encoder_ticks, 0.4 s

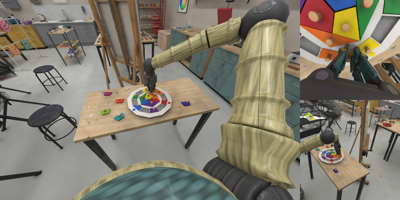R joints 134 39 35 110 -79 -59 -59, 744 -280 852, 18 -14 -97, 90 42 11, 13. Torso joints 495. Base. Head -21 43. Camera 128 -30 1349, 68 -26 -68, -36 -93 0
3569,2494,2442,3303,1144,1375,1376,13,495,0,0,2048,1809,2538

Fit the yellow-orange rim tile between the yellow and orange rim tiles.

3535,2517,2474,3244,1262,1337,1265,0,495,0,0,2048,1810,2538
